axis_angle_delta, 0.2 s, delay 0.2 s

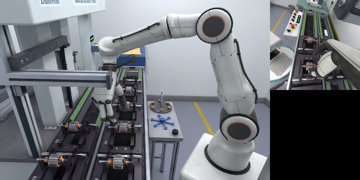R 490 168 1050, -19 -26 -95, -21 95 -22, 63, tips 22 24 177, 34 109 178, 9 109 178, -14 57 94, -31 55 85. Base. Camera 50 650 1494, 53 -72 -44, -80 -60 1

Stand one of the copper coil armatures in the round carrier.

position: 0.5 1.5 -0.8; rotation: -0.49 0.63 0.61 19.7; gripper: 6.3; thumb: 0.0 0.0 0.0; index: 0.0 0.0 0.1; middle: 0.0 0.0 0.1; ring: 0.0 0.0 0.0; little: 0.0 0.0 0.0
base: 0.0 0.0 0.0
